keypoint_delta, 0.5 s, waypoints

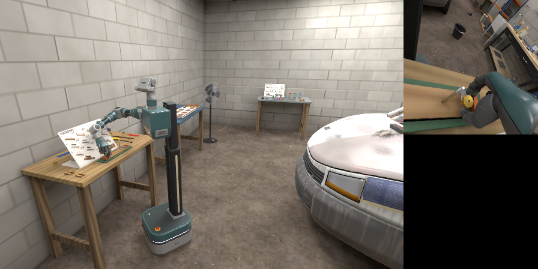R -765 724 1585, 1 100 0, 72 -1 -69, 35, tips 15 22 124, 24 71 125, 7 73 124, -10 41 64, -22 39 59. Base. Camera 768, 0 33 94, 100 0 0

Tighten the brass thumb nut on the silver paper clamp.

R500453499496500504503500497t500500500i500500500m499499502r500500502l501500501 B500500500
